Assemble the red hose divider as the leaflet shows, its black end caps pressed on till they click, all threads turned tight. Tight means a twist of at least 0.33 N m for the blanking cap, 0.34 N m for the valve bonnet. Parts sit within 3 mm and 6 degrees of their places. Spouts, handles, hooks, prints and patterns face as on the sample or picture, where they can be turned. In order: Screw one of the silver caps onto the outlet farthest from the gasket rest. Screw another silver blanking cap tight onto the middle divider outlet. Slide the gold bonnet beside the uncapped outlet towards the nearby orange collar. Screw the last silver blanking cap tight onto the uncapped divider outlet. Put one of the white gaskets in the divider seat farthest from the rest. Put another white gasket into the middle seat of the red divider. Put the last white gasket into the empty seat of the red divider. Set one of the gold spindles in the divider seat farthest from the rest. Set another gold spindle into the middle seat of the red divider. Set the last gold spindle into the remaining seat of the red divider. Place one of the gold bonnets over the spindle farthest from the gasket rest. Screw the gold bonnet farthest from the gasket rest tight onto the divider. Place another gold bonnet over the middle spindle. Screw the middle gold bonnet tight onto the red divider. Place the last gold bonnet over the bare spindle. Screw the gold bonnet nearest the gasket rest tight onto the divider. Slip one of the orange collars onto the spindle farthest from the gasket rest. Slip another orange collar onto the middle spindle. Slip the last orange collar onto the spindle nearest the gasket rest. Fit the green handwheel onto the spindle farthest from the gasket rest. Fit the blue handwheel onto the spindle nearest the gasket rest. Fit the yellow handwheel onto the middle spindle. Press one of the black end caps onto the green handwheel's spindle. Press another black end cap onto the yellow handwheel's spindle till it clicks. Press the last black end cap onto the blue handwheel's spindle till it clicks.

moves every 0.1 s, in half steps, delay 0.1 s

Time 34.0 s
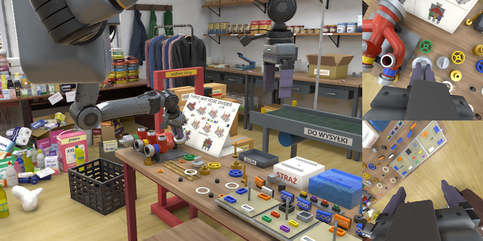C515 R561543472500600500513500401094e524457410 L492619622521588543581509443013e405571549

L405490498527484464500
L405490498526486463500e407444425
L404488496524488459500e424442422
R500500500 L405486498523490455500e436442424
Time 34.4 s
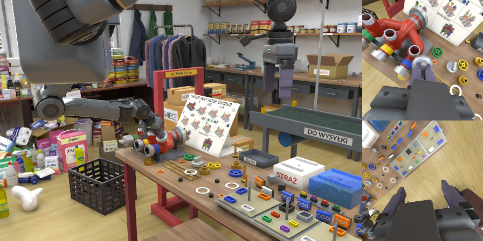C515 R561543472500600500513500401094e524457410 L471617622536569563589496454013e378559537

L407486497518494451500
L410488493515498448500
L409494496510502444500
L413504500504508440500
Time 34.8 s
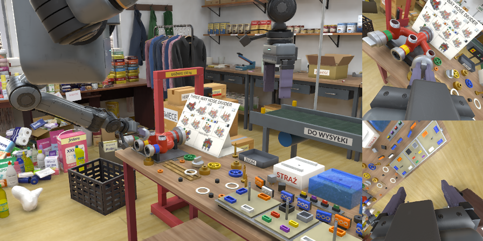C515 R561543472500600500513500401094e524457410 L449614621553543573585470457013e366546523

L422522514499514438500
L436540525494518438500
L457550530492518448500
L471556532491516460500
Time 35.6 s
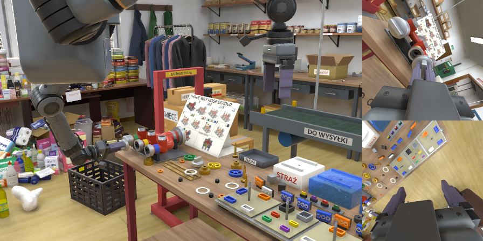C515 R561543472500600500513500401094e524457410 L427633631581500559536421450013e380559546

L520510522
L510502506
hold
L498498501
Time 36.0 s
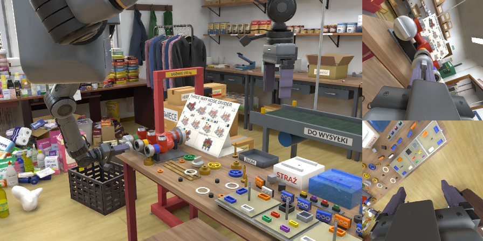C515 R561543472500600500513500401094e524457410 L430636637581500559537421451013e386562553

hold
L504498503
L512500510
L521500516
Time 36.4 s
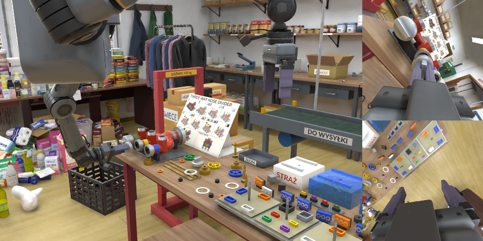C515 R561543472500600500513500401094e524457410 L430636637580501559537421451013e386562553

L528498522
L528498522
L521498516
L514498511509500505500
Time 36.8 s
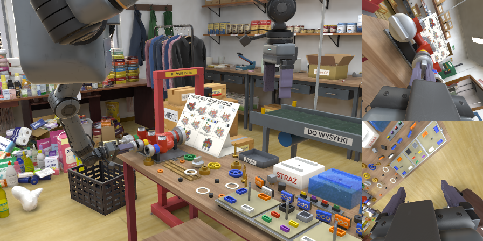C515 R561543472500600500513500401094e524457410 L435637641581500559537421451013e389563556

L505498506530500521500
L502498504553500539500
L502498504569500551500
L502498504577500558500
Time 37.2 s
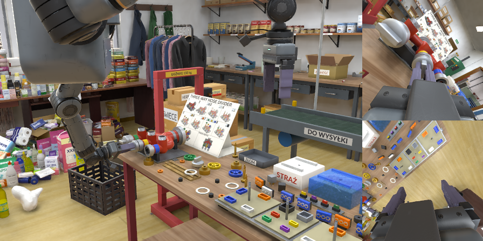C515 R561543472500600500513500401094e524457410 L437636642581500559548440436013e390563557

L502498504580500559500
L502498504580500559500
L502498504580500559500
L501498502580500559500
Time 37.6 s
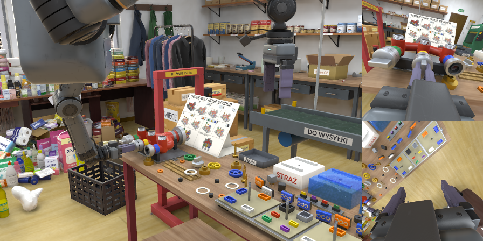C515 R561543472500600500513500401094e524457410 L437636642580500559559511420013e391563559

L501498502580500559500
L501500502580500559500e530510516
L501500502579500557500
L501498502573500553500
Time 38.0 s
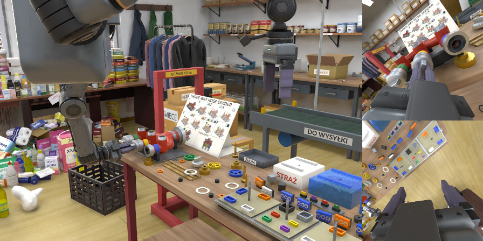C515 R561543472500600500513500401094e524457410 L437636642580500559538577448013e396564561

L500498500559500542500
L500498500543500532500
L500498500531500523500
L498498501521500516500
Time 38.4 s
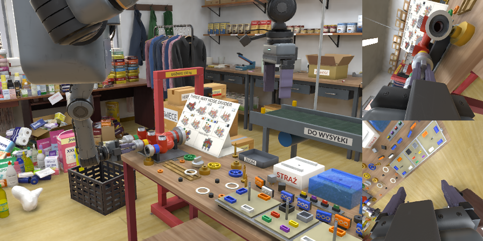C515 R561543472500600500513500401094e524457410 L437636643580500559508599489013e401566563

L498498501513500509500
L498498501509500505500
L498498501506500504500
L500498500506500504500
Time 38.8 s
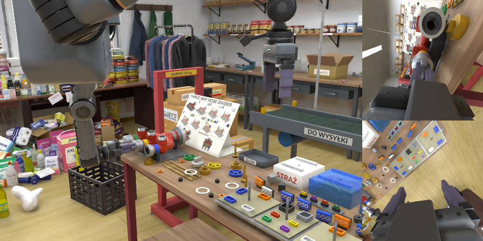C515 R561543472500600500513500401094e524457410 L437636643581500559501600499013e403567563

L498498501500500500500
hold
hold
hold
hold
L498498501500500500500
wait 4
L498500501500500500511
hold
hold
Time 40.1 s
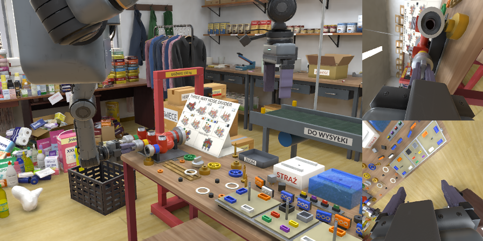C515 R561543472500600500513500401094e524457410 L437636643580500559500600500013e403567563

hold
L500500500
hold
L496500495
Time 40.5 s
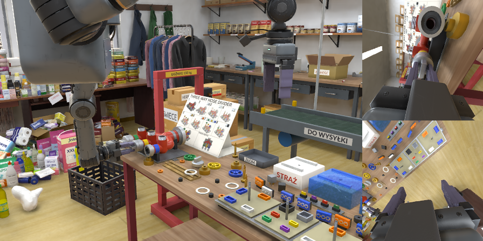C515 R561543472500600500513500401094e524457410 L437636643580500559500600500024e403567563

L483500488499500498500
L470492475
L459474462501500502500
L465450466511500508538
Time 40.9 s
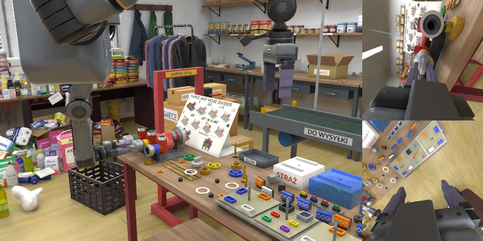C515 R561543472500600500513500401094e524457410 L433635639580500559500600500024e400566561

L487430478522500518500
L505422487529502523500
L508414485536502527500
L511400481543502532500
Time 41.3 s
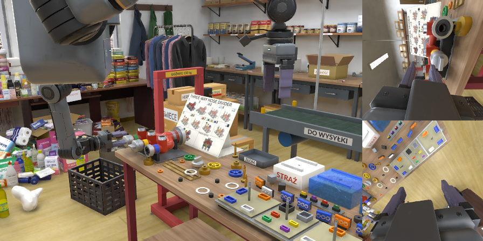C515 R561543472500600500513500401094e524457410 L430620634581502559485597517044e378551567

L514400475545502538500e443386552
L523418460548502539500e458410527
L527462447551504540500e486460516
L524536450551504540500e502534472
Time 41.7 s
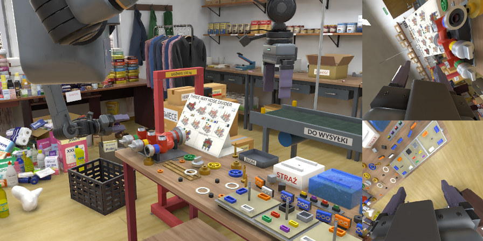C515 R561543472500600500513500401094e524457410 L433601626580505560459577549062e365527578

L520594459551504540500e512588429
L517620463551504540500
L518622473551506540500e560608437
L519620480550506542500e574608433
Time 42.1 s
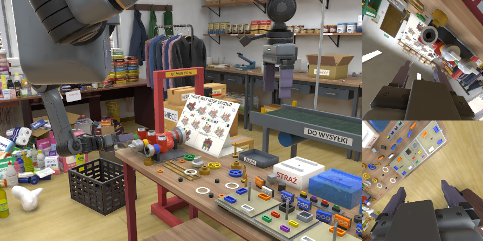C515 R561543472500600500513500401094e524457410 L438621618580506559443536574062e369541568

L521614483543504537500e589598432
L529594495527502523500e601584446
L533568508511500513500e596562468
L528536515e557530494
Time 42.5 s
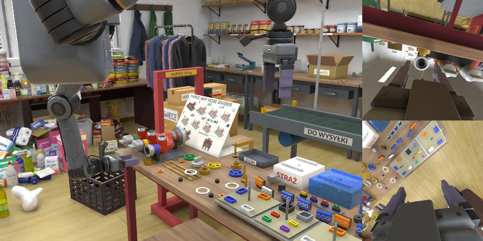C515 R561543472500600500513500401094e524457410 L444644615581507559441502581062e389564554

L519512515e521508506
L507502510e501500506
Le497500504
hold
